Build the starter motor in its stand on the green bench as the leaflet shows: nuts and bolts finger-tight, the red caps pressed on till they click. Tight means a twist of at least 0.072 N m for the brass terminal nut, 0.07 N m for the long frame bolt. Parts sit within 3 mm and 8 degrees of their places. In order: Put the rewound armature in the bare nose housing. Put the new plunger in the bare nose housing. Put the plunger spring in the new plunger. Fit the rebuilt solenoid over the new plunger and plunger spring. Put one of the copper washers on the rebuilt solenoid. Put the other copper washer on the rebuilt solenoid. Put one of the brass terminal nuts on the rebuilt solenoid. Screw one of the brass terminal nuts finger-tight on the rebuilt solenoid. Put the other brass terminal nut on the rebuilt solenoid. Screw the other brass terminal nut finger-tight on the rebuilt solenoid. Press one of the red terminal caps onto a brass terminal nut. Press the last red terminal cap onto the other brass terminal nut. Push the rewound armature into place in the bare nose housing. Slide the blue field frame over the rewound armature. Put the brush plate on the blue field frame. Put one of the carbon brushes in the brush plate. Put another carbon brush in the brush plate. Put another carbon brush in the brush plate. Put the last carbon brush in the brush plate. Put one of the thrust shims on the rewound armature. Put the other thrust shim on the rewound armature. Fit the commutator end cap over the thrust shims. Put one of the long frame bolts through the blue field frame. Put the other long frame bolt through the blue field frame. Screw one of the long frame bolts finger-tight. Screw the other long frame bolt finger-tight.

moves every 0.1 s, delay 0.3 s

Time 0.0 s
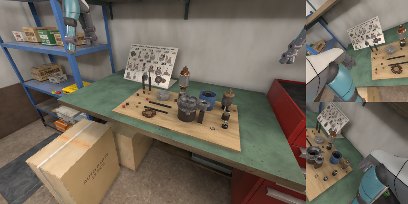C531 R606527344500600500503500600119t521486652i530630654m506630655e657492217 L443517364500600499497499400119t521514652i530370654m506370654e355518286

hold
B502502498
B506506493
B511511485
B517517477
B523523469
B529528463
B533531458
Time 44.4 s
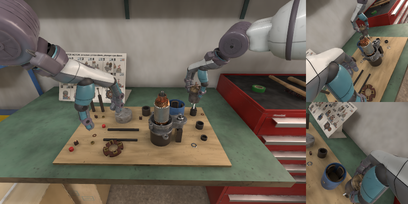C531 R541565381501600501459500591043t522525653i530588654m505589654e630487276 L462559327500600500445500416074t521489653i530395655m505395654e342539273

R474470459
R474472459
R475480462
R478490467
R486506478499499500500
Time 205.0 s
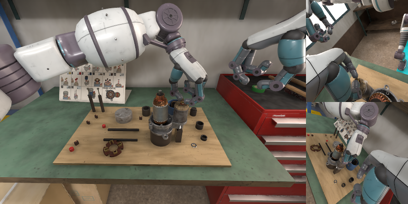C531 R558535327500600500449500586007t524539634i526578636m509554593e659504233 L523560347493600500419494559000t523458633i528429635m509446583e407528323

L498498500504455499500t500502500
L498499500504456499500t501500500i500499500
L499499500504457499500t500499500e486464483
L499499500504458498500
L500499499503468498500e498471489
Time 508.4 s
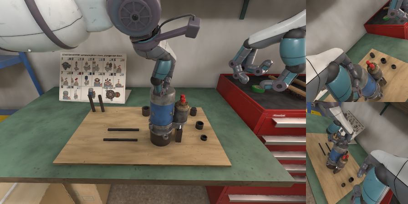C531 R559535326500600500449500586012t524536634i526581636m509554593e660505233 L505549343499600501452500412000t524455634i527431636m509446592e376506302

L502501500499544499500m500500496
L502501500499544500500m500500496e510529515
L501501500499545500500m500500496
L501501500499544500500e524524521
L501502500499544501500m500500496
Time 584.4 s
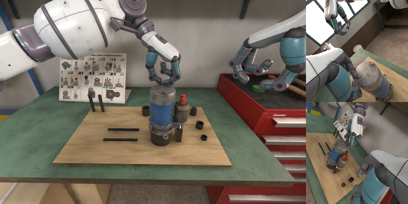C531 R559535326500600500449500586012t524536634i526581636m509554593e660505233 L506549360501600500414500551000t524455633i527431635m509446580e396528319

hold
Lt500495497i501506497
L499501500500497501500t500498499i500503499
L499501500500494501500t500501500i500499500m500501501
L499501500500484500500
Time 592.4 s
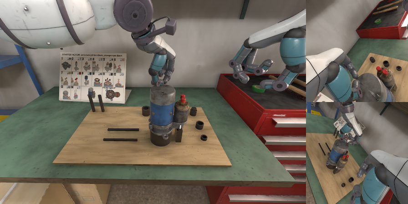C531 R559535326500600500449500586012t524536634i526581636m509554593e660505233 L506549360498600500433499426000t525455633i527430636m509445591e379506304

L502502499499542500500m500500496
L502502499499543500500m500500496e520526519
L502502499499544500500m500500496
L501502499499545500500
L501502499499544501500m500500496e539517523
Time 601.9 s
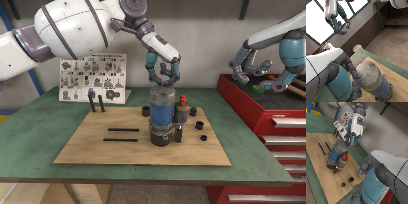C531 R559535326500600500449500586012t524536634i526581636m509554593e660505233 L506549359500600500414500550000t524455633i527431636m509446580e396528319

hold
L499501500500497501500t501494497i501506497m500499500
L499501500500493501500t500497499i500503499
L499501500500481500500t500501500i500499500m500501500e482495492
L499501500500469500500m500501500
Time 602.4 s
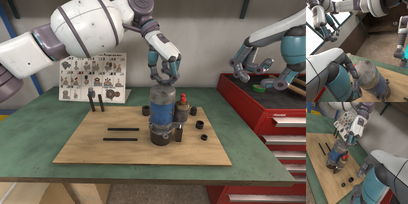C531 R559534326500600500449500586012t524536634i526581636m509554593e660505233 L507548359500600500420500560000t524455633i528431636m509445579e400528320

L498501500500461500500t500501500e464489482
L499501500500457499500t500502500i500498500
L499499500501456499500t500503500i499497500e466479477
L499499500501456499500t500505500i499493500m500500503
L499499499501456499500i499495500m500500507e479469479
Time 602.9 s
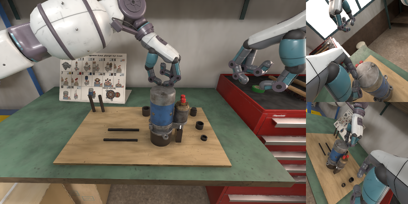C531 R559535326500600500449500586012t524536634i526581636m509554593e660505233 L506550360498600499401499512000t524456633i527429636m509446579e387524314

L499499499501457499500t500501500m500500510
L499498499501458499500
L499500499501458499500m499500506e500467488
L499500499502457499500m499500504
L499499499502456500500i500501500
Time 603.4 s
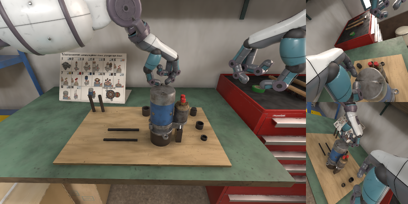C531 R559535326500600500449500586012t524536634i526581636m509554593e660505233 L506550360499600498420498440005t524460633i526424636m509446589e378510305

L500499499501456500500e525468501
L500499500501456500500e530480509
L500499500501469501500e524495512
L500500500501486501500
hold
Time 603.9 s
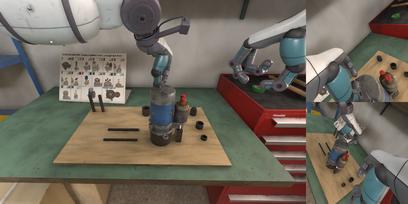C531 R559535326500600500449500586012t524536634i526581636m509554593e660505233 L505550360501600499483499402004t524460633i526424636m508446592e386496304

hold
hold
hold
L501500500t500497500i500503500
L501500500500502500500t500495500i501505500
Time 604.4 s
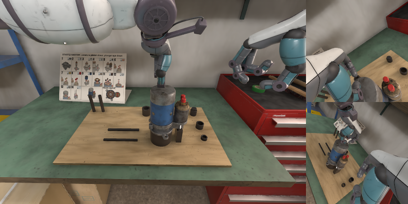C531 R559535326500600500449500586012t524536634i526581636m509554593e660505233 L505550360500600500495500400004t524460633i526424636m508446592e390496306

L500500500500507500500i501505500
L500500500500512500500t500496500i501506500
L500500501500518500500t500497500i501505500
L500501501500525500500t500497500i500505500
L500501501499534500500t500499498i500502498e478520495
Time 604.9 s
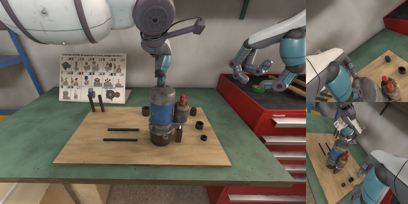C531 R559535326500600500449500586012t524536634i526581636m509554593e660505233 L505550359500600500486500401000t524455633i527430636m508446592e388498306

L500502501499540500500t501496497i501504497m500500497
L500502500500543499500t501494496i501507496m501500496
L501501500500544499500i501507496
L501501500499544499500m500500496e499531509
L501502500499544500500m500500496
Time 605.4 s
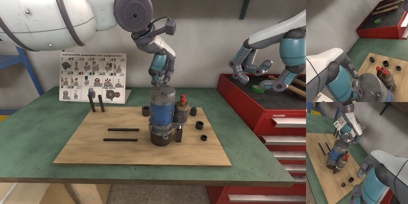C531 R559535326500600500449500586012t524536634i526581636m509554593e660505233 L505550360499600500433499426000t524455633i527431636m508446590e379509305

L501502500499544500500m500500496
L501502500499544500500m500500496e522526519
L501502500499544500500
L501502500499544500500m500500496
L501502500499545501500e540514522
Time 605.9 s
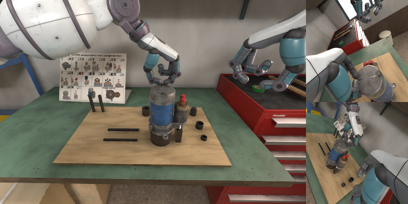C531 R559535326500600500449500586012t524536634i526581636m509554593e660505233 L506549360499600501400499494000t524455633i527431636m509446584e383523311

L501502500499542501500
L501502500499527501500m500499498
L500502500499511501500
hold
hold
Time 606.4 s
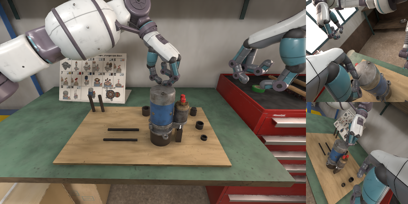C531 R559535326500600500449500586012t524536634i526581636m509554593e660505233 L506549359501600500419500559000t524455633i527431635m509445580e399530320

L500502500500497501500t501495498i501505498
L500502500500493501500t500498499i500502499e492496496
L499502501500481501500t500501500i500499500
L499501501500469500500
L499501500500461500500t500502500i500498500e463489481
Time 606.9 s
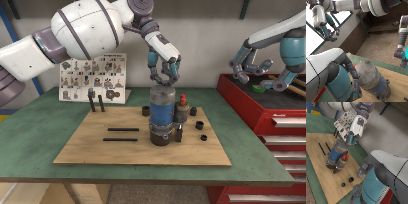C531 R559535326500600500449500586012t524536634i526581636m509554593e660505233 L507549359500600500418500558000t524455633i527431635m509445579e399530320

L499500499500457499500
L499499499500456499500t500504500i499496500
L499499499501456499500i499496500e471476478
L499499500501456499500i499496500m500501504
L498498500501455499500t501500500m500501507
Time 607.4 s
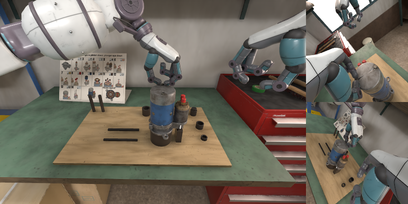C531 R559535326500600500449500586012t524536634i526581636m509554593e660505233 L506550360498600499400498496001t524458633i527429635m509445579e385523312

L498499499501456499500m500502509e492468485
L499499499502457499500t500499500i500499500m500500508
L500499499502457499500m500499506
L500500499501456500500m500499504e516468498
L500500499501456500500m500500503
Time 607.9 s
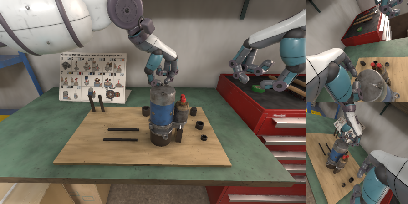C531 R559535326500600500449500586012t524536634i526581636m509554593e660505233 L505550360499600499430498428003t524460633i526425635m509447588e379508304

L500499500501457501500e531468504
L500499500501471501500
L500499500501487501500
hold
hold
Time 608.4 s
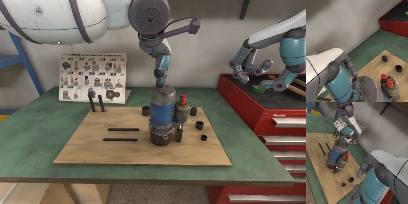C531 R559535326500600500449500586012t524536634i526581636m509554593e660505233 L505550359500600499492499400004t524459633i527424635m509446593e389495305

hold
hold
L501500500500501500500t500497500i500503500
L500500500500503500500t500495500i500505500
L499500501500506500500
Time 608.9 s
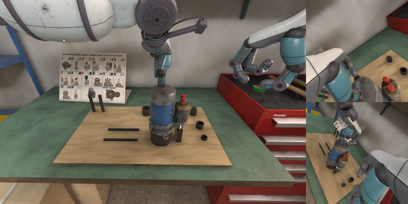C531 R559535326500600500449500586012t524536634i526581636m509554593e660505233 L505549359500600500495500400004t524459633i527424635m509446593e390494305

L499500501500511500500t500496500i501505500
L500500501500518500500t500502500i501505500
L501500501500526500500i501505500e481515496
L500501501500534500500t500500499i500501499
L500501500500540500500t500496499i500502498m500500498
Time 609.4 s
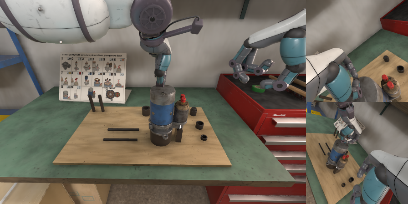C531 R559535326500600500449500586012t524536634i526581636m509554593e660505233 L505549360499600500479500402000t524455634i527430636m509446593e386497305

L500501499499542499500t501493497i501505496m500501496e483531501
L501501500499542499500t501493497i501507496
L502501500499542499500m500500496
L502501499499543499500m500500496e504531512
L502501499499543500500m500500496
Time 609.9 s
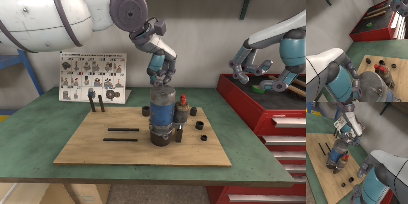C531 R559535326500600500449500586012t524536634i526581636m509554593e660505233 L505550360499600500423499436000t524454633i527430636m509447589e378510305

L502501499499543500500m500500496
L502501498499544500500m500500496e528523521
L501501498499544500500
L501501499499544501500m500499497e539513522
L501501499499543501500
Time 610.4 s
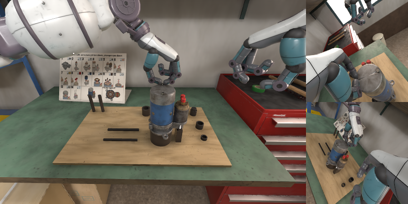C531 R559535326500600500449500586012t524536634i526581636m509554593e660505233 L506550360500600500400500507000t524454633i527430636m509446583e385524313

L500501499499530501500
L500501499500514501500m500499498
hold
hold
L499501500499497501500t501495498i501506497e497495498
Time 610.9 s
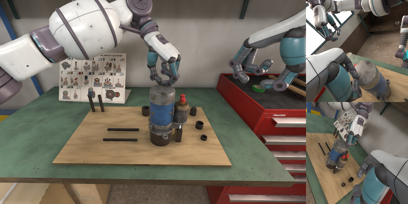C531 R559535326500600500449500586012t524536634i526581636m509554593e660505233 L506549359501600500421501561000t524455633i527431635m509445580e400529320

L499501500500492501500t500498499i500502499
L499501500500481501500t500501500i500499500
L499501500500469500500
L498500500500460500500e462490481
L498499500501457499500t501501500i500498500
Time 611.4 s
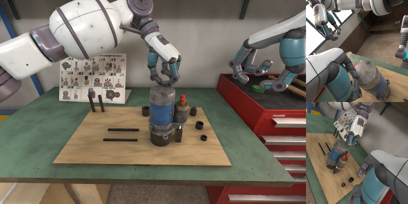C531 R559535326500600500449500586012t524536634i526581636m509554593e660505233 L506550360499600500414499551000t524455633i527431635m509445579e397528319

L499499499501456499500t500503500i499497500e466478477
L499499500501456499500t500504500i499495500
L499499500501456499500t500502500m500501505
L499499500502457498500m500500507e485468481
L499499499502457499500m500500507
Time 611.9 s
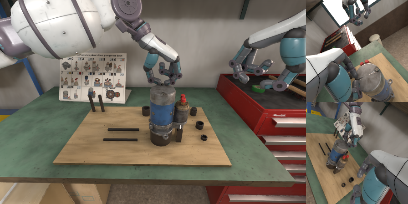C531 R559535326500600500449500586012t524536634i526581636m509554593e660505233 L506550360498600499402498481002t524458633i527427635m509445579e382519310

L499498499501457499500m500500507
L499499499501457499500m500501506e508469493
L500499500502457500500m500500505
L500499499502456500500e525467501
L500499499501456500500m500500502
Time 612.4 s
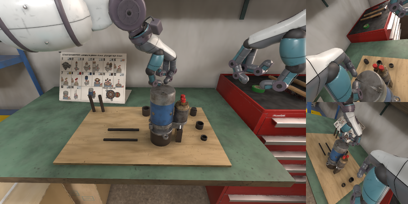C531 R559535326500600500449500586012t524536634i526581636m509554593e660505233 L505550360500600498441498419003t524459633i526424635m509446589e380504303

L500499499501469500500e524486507
L500500500501486501500
hold
hold
hold
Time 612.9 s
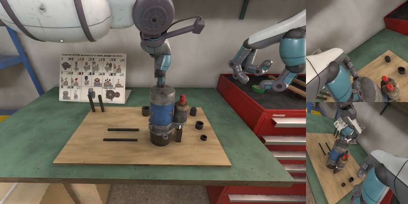C531 R559535326500600500449500586012t524536634i526581636m509554593e659505233 L505550359500600499495499400003t524459633i526424635m509446593e389495305

hold
L501500500500501500500t500498500i500503500
L500500501500503500500t500495500i500505500
L500500501500506500500i501505500
L500500500500511500500i501505500
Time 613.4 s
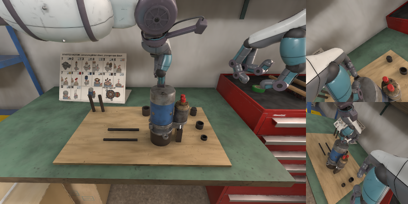C531 R559535326500600500449500586012t524536634i526581636m509554593e660505233 L505550359500600500494500400003t524459633i526425635m509446593e390494305

L500500500500518500500t500502500i501505500
L500501501500525500500i500505500
L500501501500534500500t501500500i500502499e478521496
L500501500499540500500t501496499i501502498m500500497
L500501499499543499500m500500496
